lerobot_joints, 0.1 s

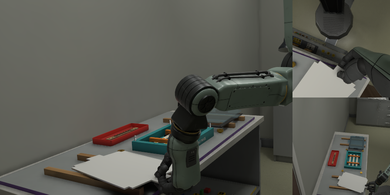R joints -40 -10 103 -22 -87 -104, 420 110 48, 71 -50 -50, -41 29 -87, 0, tips 19 47 147, 30 64 150, 8 64 149, -13 40 81. Torso joints 761. Base. Camera 271 879 370, 22 -96 -15, -97 -22 -6
{"j1.pos": -40.2, "j2.pos": -10.2, "j3.pos": 103.4, "j4.pos": -22.2, "j5.pos": -87.0, "j6.pos": -104.2, "grip.pos": 0, "thumb_x.pos": 19.1, "thumb_y.pos": 46.9, "thumb_z.pos": 147.3, "index_x.pos": 29.8, "index_y.pos": 63.9, "index_z.pos": 149.6, "middle_x.pos": 7.6, "middle_y.pos": 64.3, "middle_z.pos": 149.1, "ring_x.pos": -12.9, "ring_y.pos": 39.9, "ring_z.pos": 80.6, "t1.pos": 761.4, "forward.pos": 0.0, "left.pos": 0.0, "turn_left.pos": 0.0}

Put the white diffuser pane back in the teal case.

{"j1.pos": -41.3, "j2.pos": -10.3, "j3.pos": 105.5, "j4.pos": -24.1, "j5.pos": -89.0, "j6.pos": -104.0, "grip.pos": 0, "thumb_x.pos": 27.6, "thumb_y.pos": 93.5, "thumb_z.pos": 120.0, "index_x.pos": 25.0, "index_y.pos": 38.9, "index_z.pos": 136.3, "middle_x.pos": 6.0, "middle_y.pos": 42.1, "middle_z.pos": 134.6, "ring_x.pos": -12.9, "ring_y.pos": 39.9, "ring_z.pos": 80.6, "t1.pos": 761.4, "forward.pos": 0.1, "left.pos": 0.0, "turn_left.pos": 0.0}
